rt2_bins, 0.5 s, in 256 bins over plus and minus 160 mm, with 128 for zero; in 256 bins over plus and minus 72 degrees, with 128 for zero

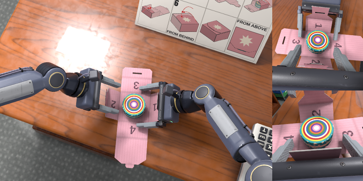R 509 -65 16, -12 81 -57, 99 15 0, 110. L 497 17 85, 11 -73 -68, -99 -16 0, 72. Base. Camera 139 -130 1294, 31 7 -95, 22 -97 0

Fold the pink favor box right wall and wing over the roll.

0 128 128 128 128 128 128 1 120 181 133 104 114 124 45 128 128 128
